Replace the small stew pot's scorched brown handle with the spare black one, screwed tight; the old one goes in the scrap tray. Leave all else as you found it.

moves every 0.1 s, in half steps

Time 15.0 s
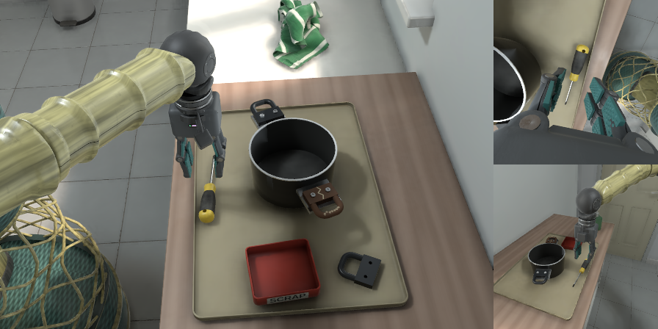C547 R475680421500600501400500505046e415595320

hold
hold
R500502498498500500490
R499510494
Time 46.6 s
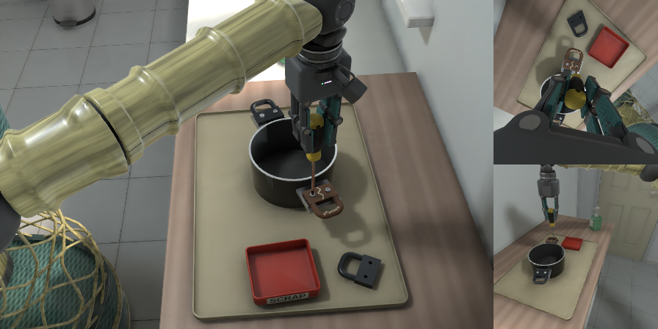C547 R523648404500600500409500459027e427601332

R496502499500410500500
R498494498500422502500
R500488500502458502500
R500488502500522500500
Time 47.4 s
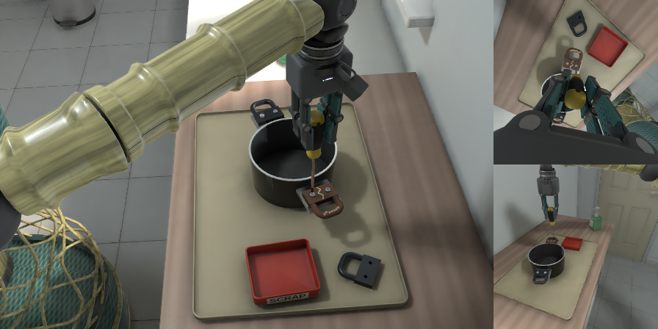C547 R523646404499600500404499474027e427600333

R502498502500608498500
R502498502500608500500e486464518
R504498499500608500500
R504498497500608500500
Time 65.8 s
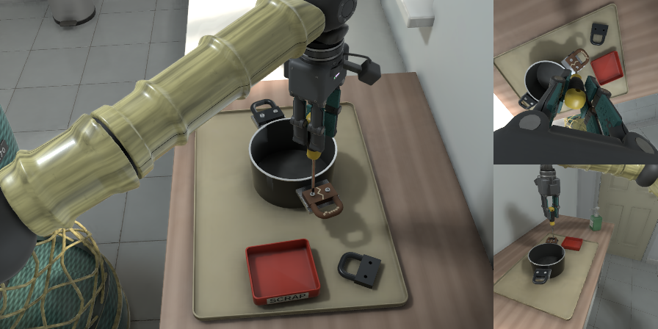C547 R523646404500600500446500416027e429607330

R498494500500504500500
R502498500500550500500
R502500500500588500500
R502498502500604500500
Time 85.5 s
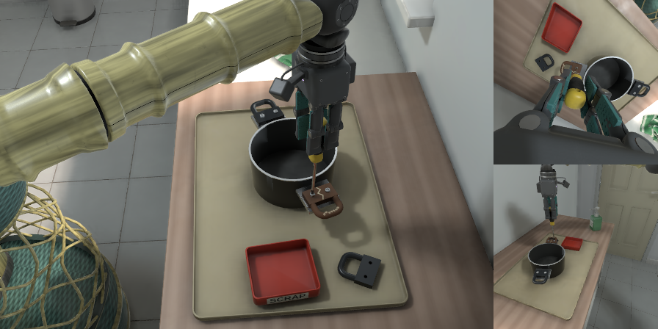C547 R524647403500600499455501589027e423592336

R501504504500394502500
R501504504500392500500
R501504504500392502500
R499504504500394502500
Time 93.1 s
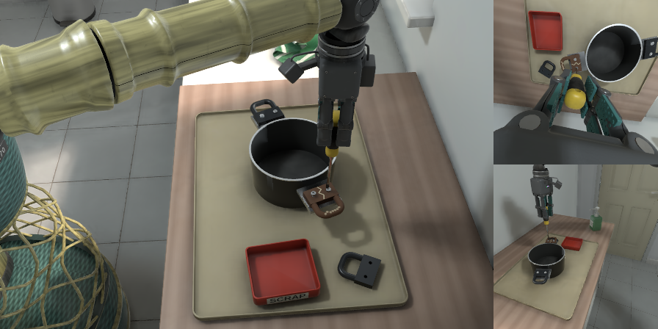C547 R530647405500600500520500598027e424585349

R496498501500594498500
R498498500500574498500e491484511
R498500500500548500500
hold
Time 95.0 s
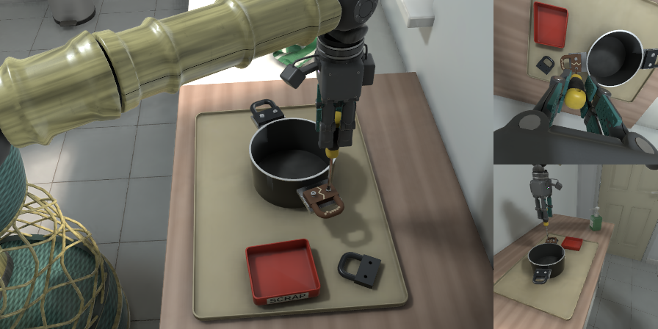C547 R530648406500600499486501599027e426588346

R502504502502392502500
R500504502502392502500
R500504502500392502500
R499504504500394502500
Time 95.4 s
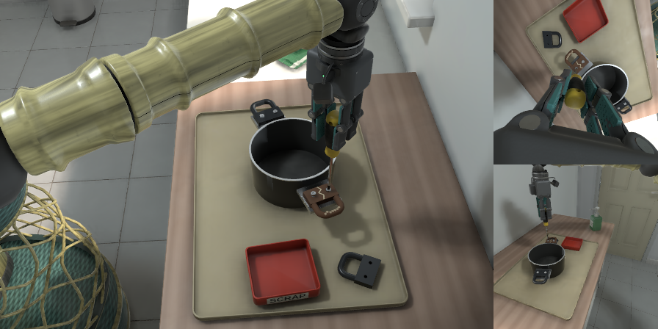C547 R531648406500600499418501558027e429595342

R498504502500394502500
R498504502502392502500
R498504502502392502500e511526489
R498504502500392502500
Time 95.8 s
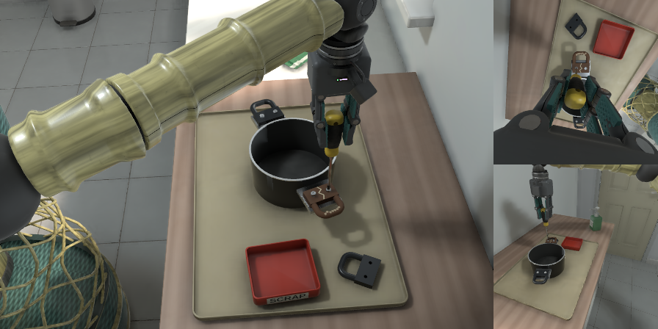C547 R530648406501600500402501481027e431601339

R498504502500394502500
R498504502500394502500
R498498500500412502500
R498490500500438500500
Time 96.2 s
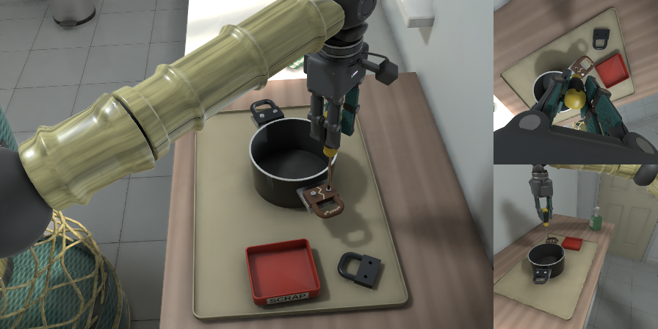C547 R530648407500600499441499420027e433606338

R500486500502494500500
R500490502502558500500
R500498502500596500500
R502500500500606500500
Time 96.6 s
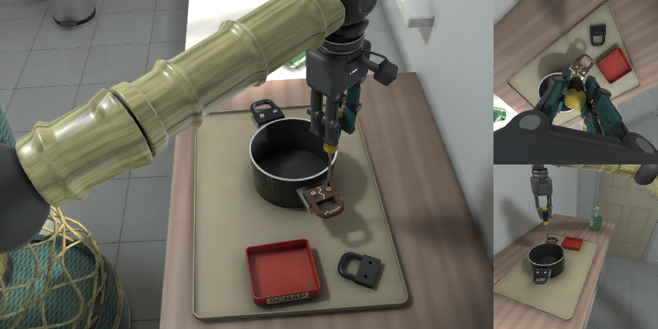C547 R530646407500600500420500440027e432603338

R502498500500606500500
R502498500500608498500
R500498500500608498500
R500498498500608500500
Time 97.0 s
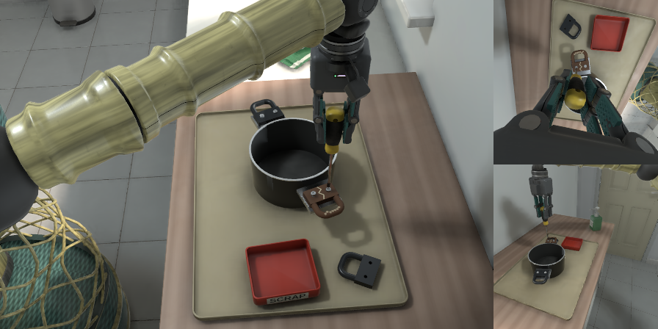C547 R531646406500600500401500517027e430598341

R502498498502606500500
R502500498500608500500e486468516
R500498498500608498500
R498496498500606498500
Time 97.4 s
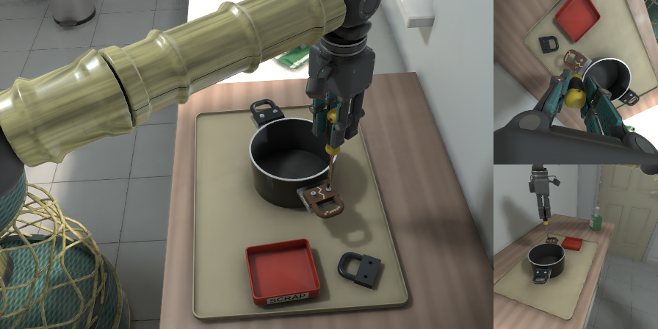C547 R531646406500600500445500583027e428592344

R498498498500606500500
R498500498500608500500
R498498500500608498500
R496498501500608498500
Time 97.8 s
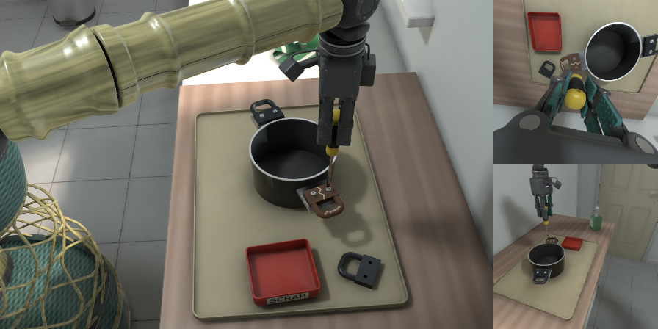C547 R530647406500600500523500597027e425585348

R498498500500608500500e484466532
R498500498500608500500
R498498500500608498500
R496496501500610498500
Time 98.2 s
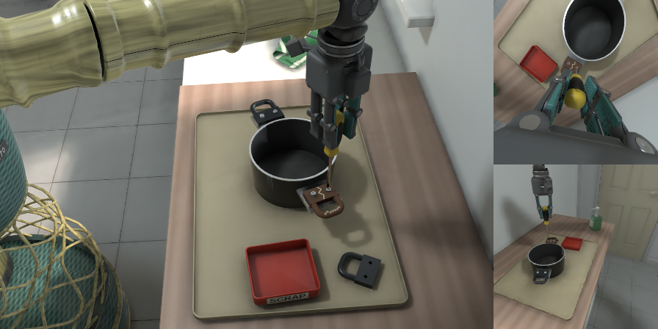C547 R530647405500600500587500550027e421578355

R496498503500614500500
R498498502500614500500e484466548
R498498502500612498500
R498496502500610498500
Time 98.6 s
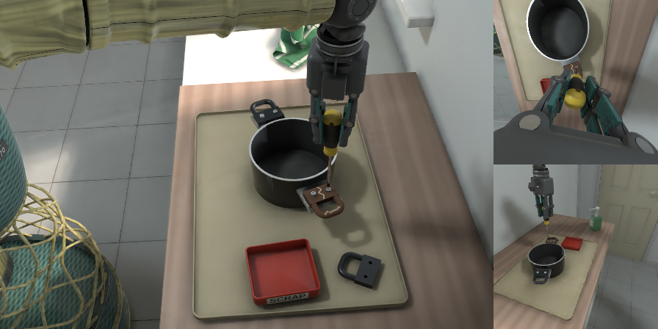C547 R530646406500600500595500467027e418571365

R498498502500578500500
R500500500500534500500
hold
R500498500
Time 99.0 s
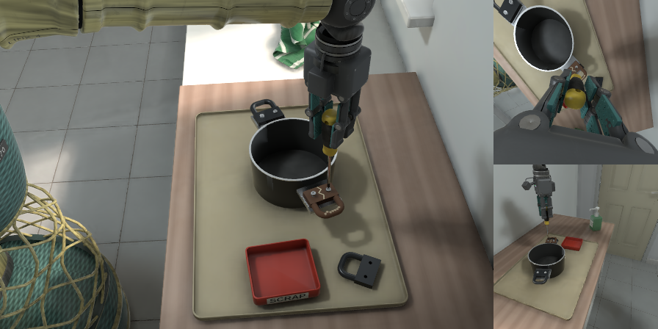C547 R530647406500600500577500436027e417568369

hold
hold
R500510500500490500500e506512485
R500516500500476500500e513524464
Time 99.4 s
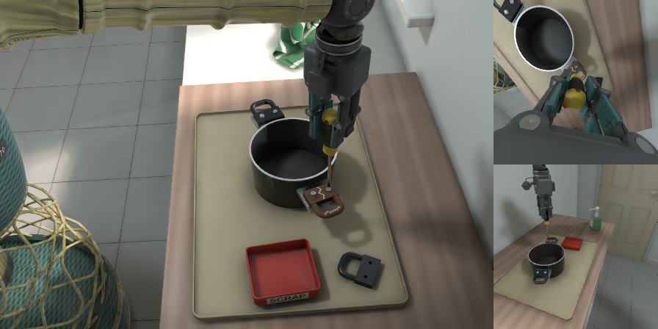C547 R530647406500600500579500439027e417569368

R502514500500442502500
R502504500500406502500
R500504500502390500500
R500504500502386502500
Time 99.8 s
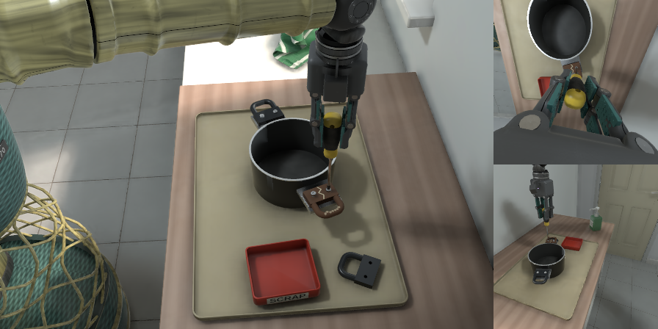C547 R530648406500600499600500495027e420576358

R502504500502388502500
R502504502502388502500
R502504502502388502500
R502504502500390502500
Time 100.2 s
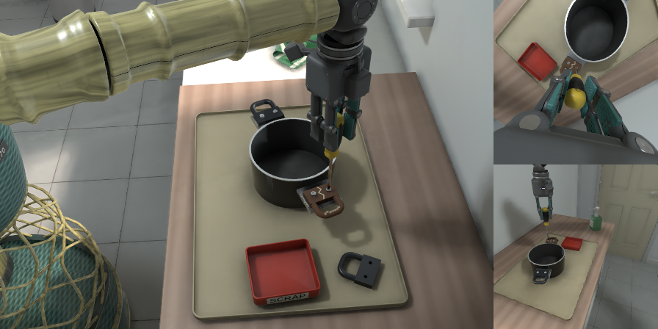C547 R530648406500600499571500571027e424583350

R500504502500392502500
R500504502502392502500
R500504502502396502500
R500504502502404502500e508518487
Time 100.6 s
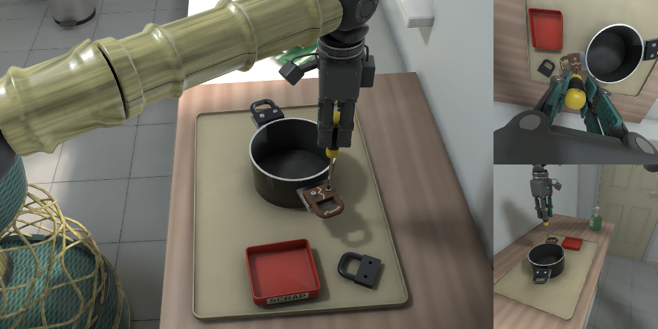C547 R531648406500600499498501600027e427590345

R501504504502406502500
R499504506500400500500
R499504504500394502500e510526487
R501504504502392502500
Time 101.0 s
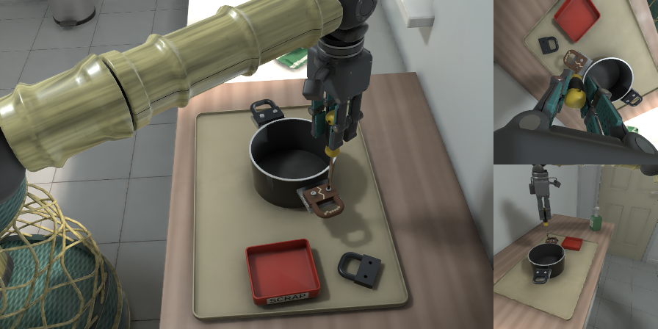C547 R531648406501600499431501572027e428594343

R499504504502394502500
R498504502500392502500
R498504502500392502500
R498504502500392502500
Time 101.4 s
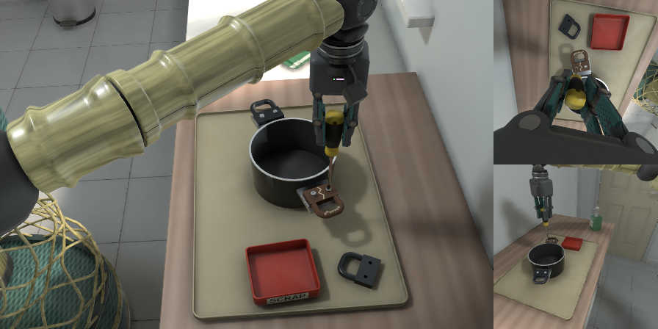C547 R531648406500600500400500500027e431600340

R498504502500392502500
R498504502500392502500
R498504502500394502500
R498498502500412500500
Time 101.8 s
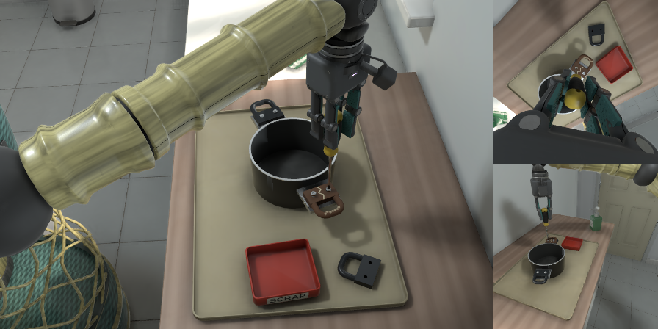C547 R530648407500600499431499428027e433606338

R498490502502442500500
R500488502502502500500e504506497
R500492500500564500500e500496502
R500498500500596500500
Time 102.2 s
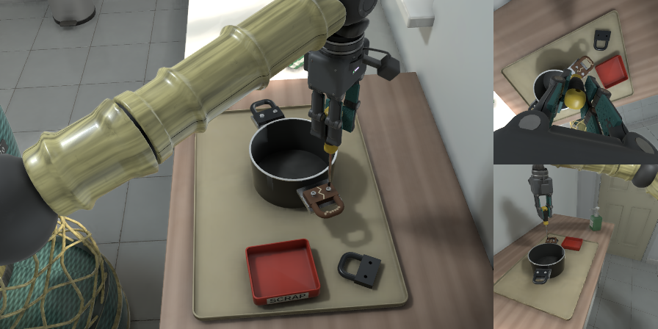C547 R530646406500600500432500427027e434607337

R500498502500602500500
R500498502500602500500
R502498500500604498500
R502498498500606498500
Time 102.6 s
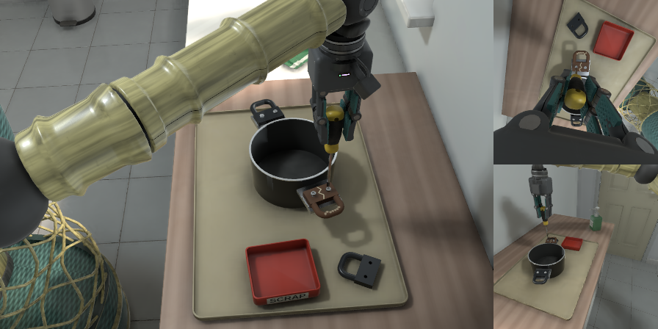C547 R531646407500600500400500496027e432602339

R500498498500608500500
R500498500502608500500
R500500500500608498500
R500498498500608498500
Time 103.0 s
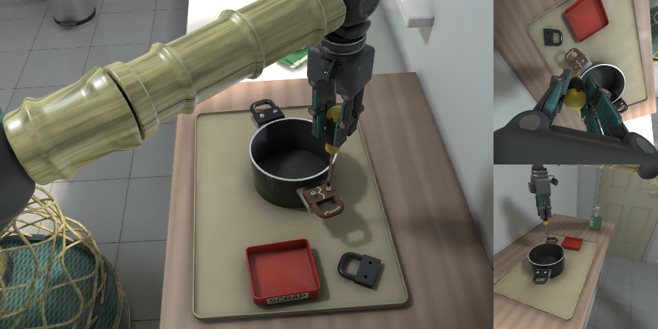C547 R531646406500600500429500570027e430596341

R500498498500608500500
R500498498502608500500
R498500498500608500500
R498498500500608500500
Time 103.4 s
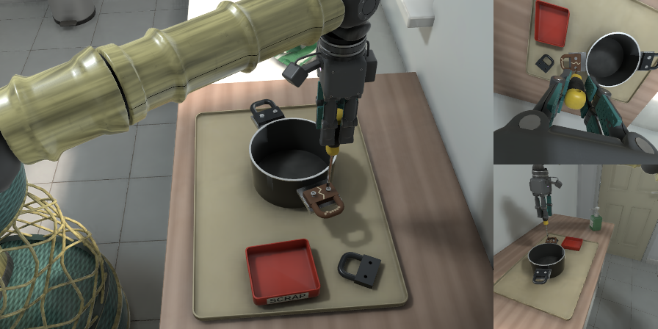C547 R531646406500600500502500600027e427591344

R498498500500608498500e483462526
R498498498500608498500
R496496499500608500500
R498498500500608500500
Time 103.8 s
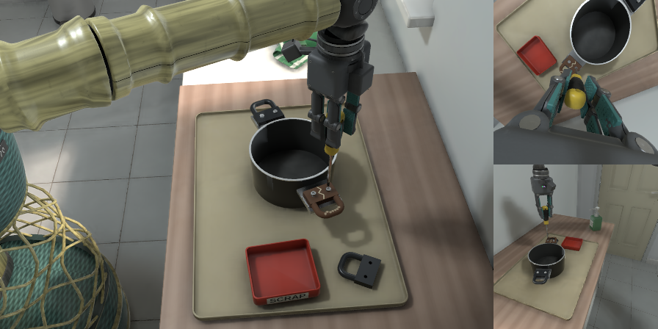C547 R530646406500600500574500567027e424583350

R498500502500606500500
R496498503500608500500
R498498500500612500500
R498498502500612498500
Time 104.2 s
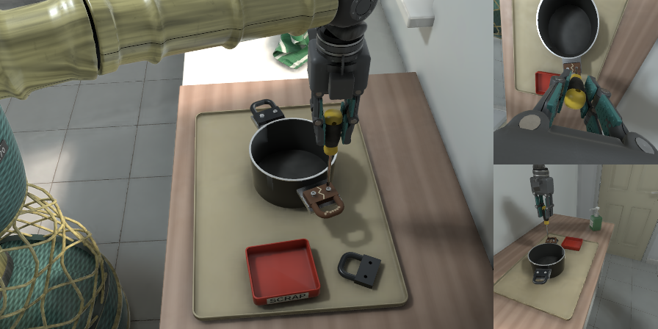C547 R530646406500600500600500491027e421577357

R498498502500612498500
R498498502500584500500
R500498500500538500500
hold
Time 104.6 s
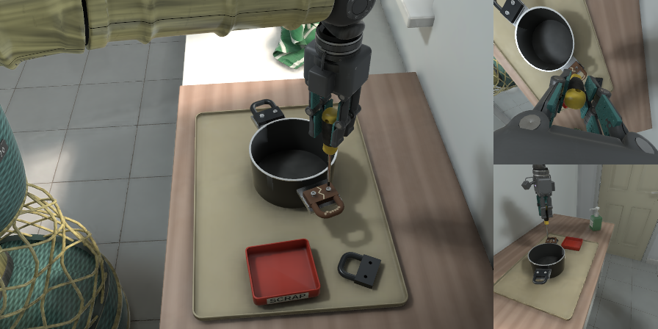C547 R530646406500600500578500437027e418572363

R500500500500500500500
hold
hold
hold
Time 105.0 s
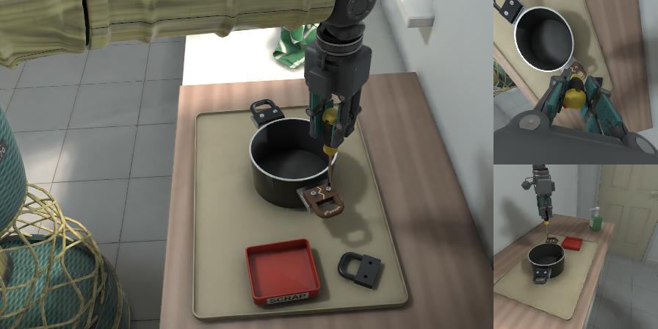C547 R530646406500600500577500437027e418572363

R498508500500492500500
R498514500500476500500
R500512500500440500500
R500504500500406502500e514526466
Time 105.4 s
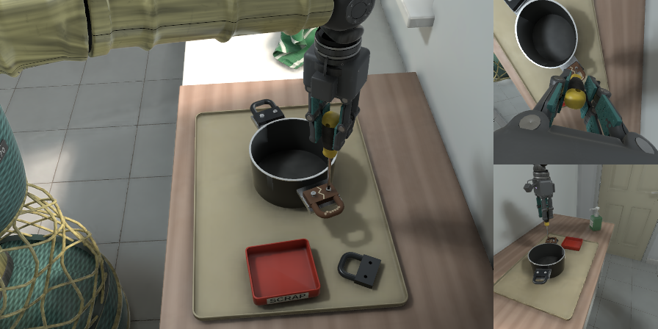C547 R530648406501600499590499456027e419574361

R502504498500392502500
R502504498500388502500
R502504500502386502500
R502504500503386504500
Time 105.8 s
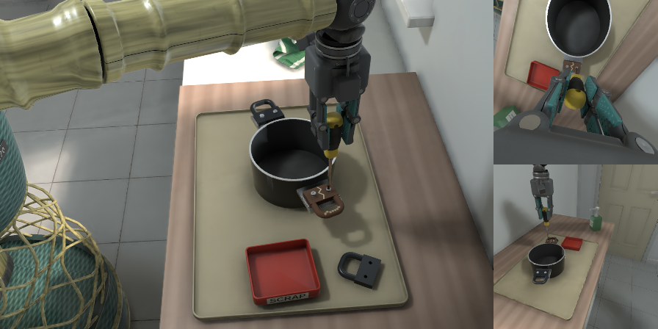C547 R530648406501600499593500536027e422580353

R502504500502388502500
R502504502500392502500
R500504502500392502500
R500504502502392502500
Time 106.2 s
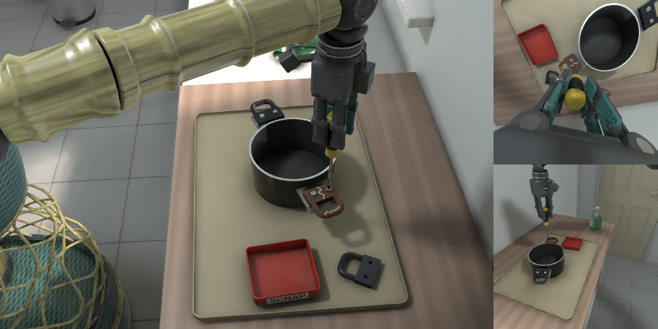C547 R530648406500600499537501593027e426588347

R500504502502392502500
R502504502502392502500
R500504502502392502500
R501504504502392502500
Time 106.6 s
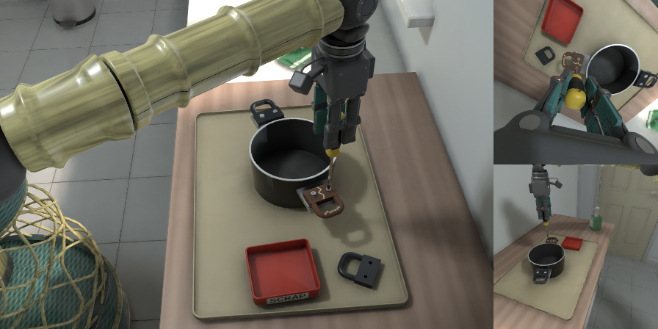C547 R531648406500600499458501591027e429595342

R500504502502392502500
R501504504502392502500
R498504502500392502500
R498504502500392502500
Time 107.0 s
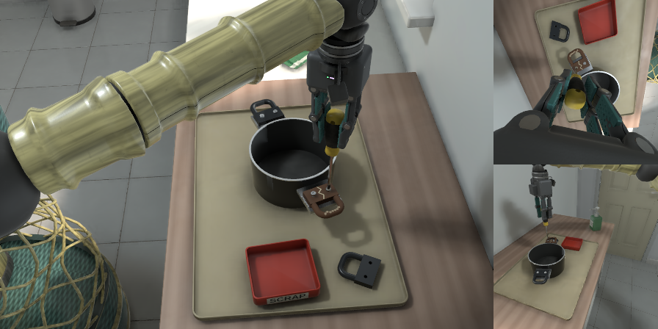C547 R531648406501600499405501532027e431601339

R498504502500392502500
R498504502500392502500
R498504502500392502500
R498502500500394502500
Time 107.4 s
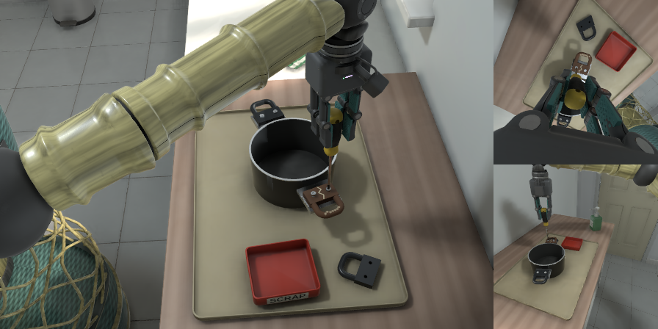C547 R530648407500600499411500453027e433606338

R498500500500402502500
R498494500502424500500
R498486500502458500500e496490501
R500488500502522500500e485460512
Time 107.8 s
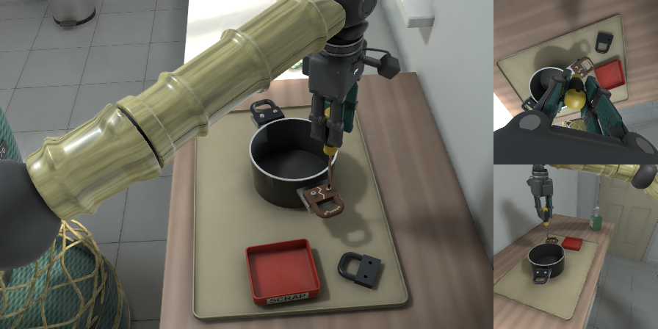C547 R530647407500600500449500414027e434608337

R500492502500578500500e484456516
R502498502500600498500e490468513
R502500500500606500500
R502498498500608500500
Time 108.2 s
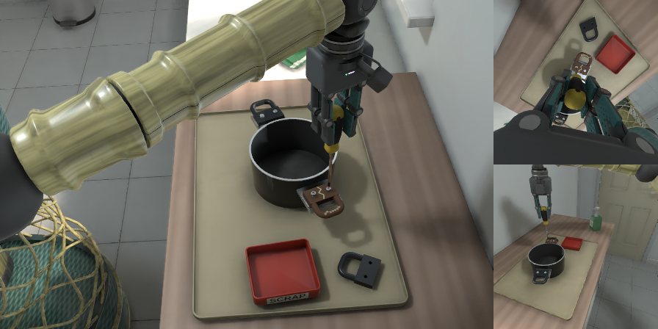C547 R530646407500600500406500465027e431600340

R500498500500606500500
R500498500500606498500
R502498498500608498500
R500498498500606500500
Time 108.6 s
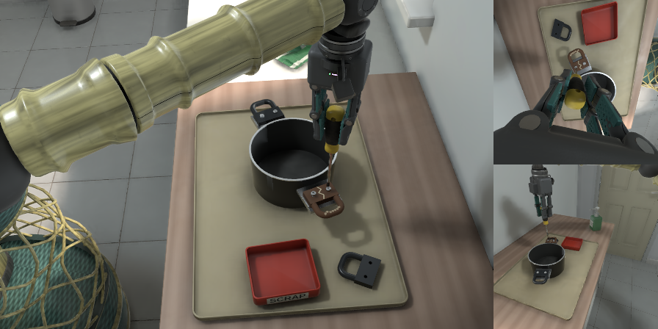C547 R531646406500600500410500544027e429595343

R500498500500600500500
R500498498500594498500
R500498498500596498500e491480509
R498498498502602500500
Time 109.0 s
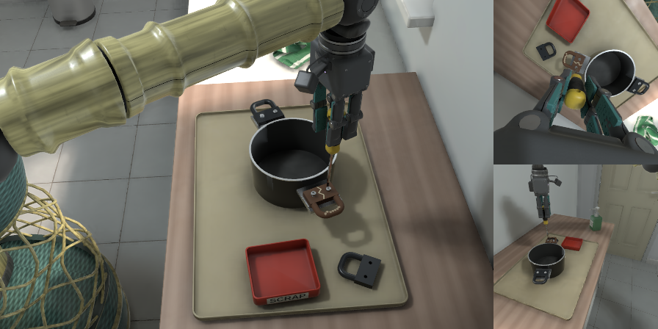C547 R531646406500600500464500593027e427590345

R500500498500606500500
R498498500500606500500
R498498500500608498500
R498498500500608498500
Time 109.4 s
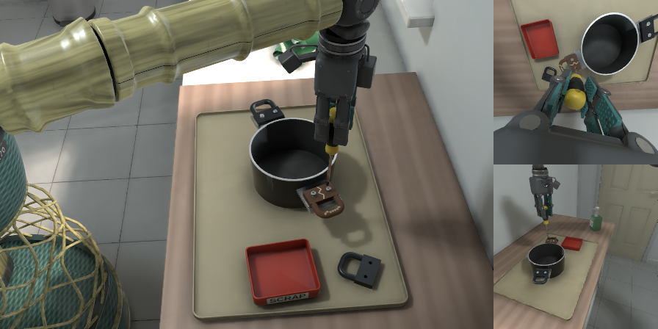C547 R531646406500600500542500591027e424584350

R498498498500608500500
R498498500500608500500e483464537
R496498503500610500500
R496498503500612498500
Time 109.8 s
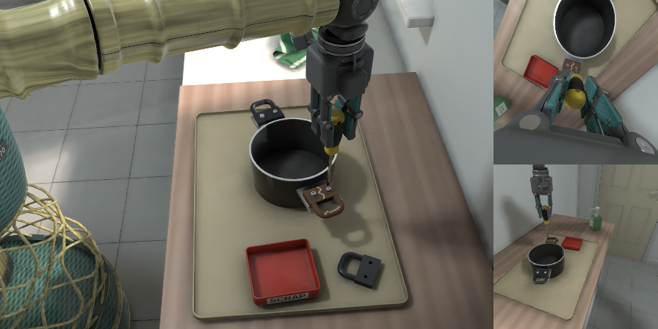C547 R530646406500600500595500530027e421576357

R498498500500612500500
R498500500500614500500
R498498502500612500500
R498498502500578500500
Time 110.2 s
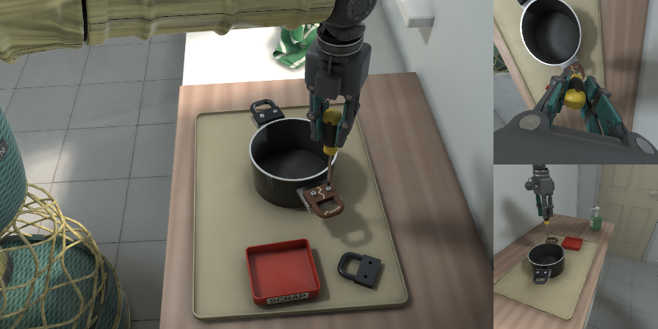C547 R530646406500600500586500448027e417570366

R500496500498534500500
hold
R500500500
hold
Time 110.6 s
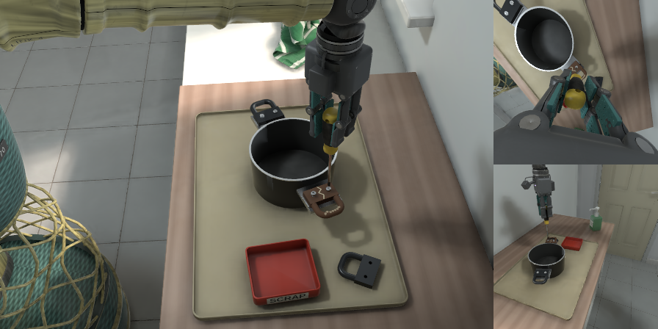C547 R530646406500600500577500436027e417569369

hold
R500510500502490500500e504508483
R500518500502476500500e509520464
R500514500500442500500e514530454
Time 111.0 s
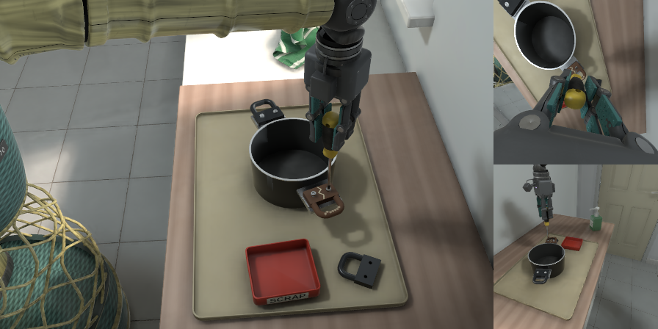C547 R530648406500600500585500448027e418571365

R500504500500406500500e516532450
R502504500500390502500
R504504499502386502500
R502504502502386502500
